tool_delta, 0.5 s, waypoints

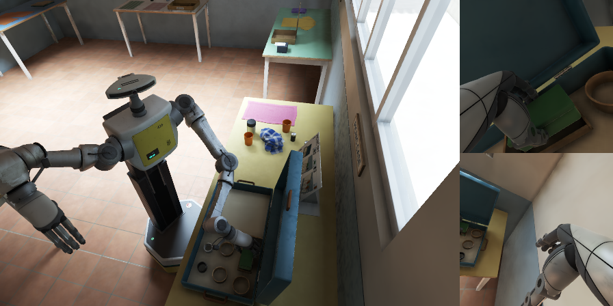R -501 674 371, 0 100 0, 76 0 -64, 104, tips 9 -10 133, 25 112 135, 7 113 135, -11 113 131. L 26 1248 543, 17 99 -4, -95 17 25, 52, tips 13 -17 134, 25 -85 135, 7 -85 135, -11 -86 131. Base. Camera 1326, -3 71 70, 100 5 0

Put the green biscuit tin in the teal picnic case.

R500500500500500500500 L498503502500500500485t502470493i499517497m500509498r500503500 B500500500
